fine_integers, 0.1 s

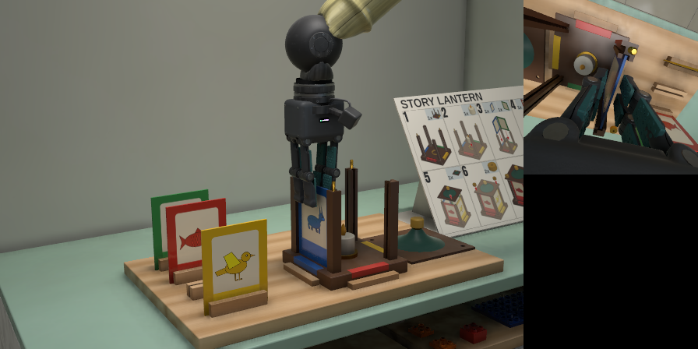R 677 31 160, 0 1 -100, 38 92 1, 22. Camera 73 886 430, 62 -75 -22, -77 -63 -3
67684,3102,16047,6115,30799,108,2199

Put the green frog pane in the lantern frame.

67701,3079,16725,6115,30799,107,2200
